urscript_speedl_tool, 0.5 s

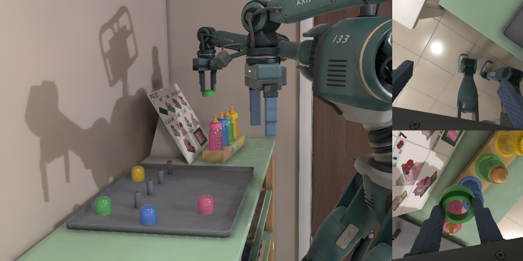R 41 204 1970, -1 100 0, 85 1 53, 37. L 126 176 974, 0 100 0, -12 0 99, 110. Base. Camera 468, -1 19 98, 100 3 0

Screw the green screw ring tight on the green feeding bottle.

speedl(in_tool([0.000, 0.000, 0.000, 0.00, 0.00, 0.00]), a=5) # right
rq_move(183) # right
speedl(in_tool([0.000, 0.000, 0.000, 0.00, 0.00, 0.00]), a=5) # left
rq_move(0) # left
set_base([-0.006, -0.010, -0.199])
